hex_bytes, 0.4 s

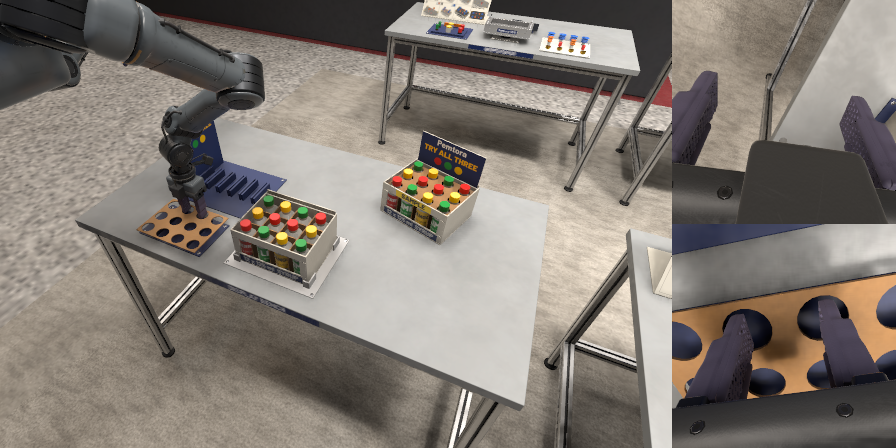R -417 795 903, 0 100 0, 91 0 -42, 50. L -663 541 1374, 3 100 6, 98 -2 -19, 94. Base. Camera 826, 1 68 73, 100 -1 0

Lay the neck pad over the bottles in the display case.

7FD80181E80080080077C800800800800800800000800800800
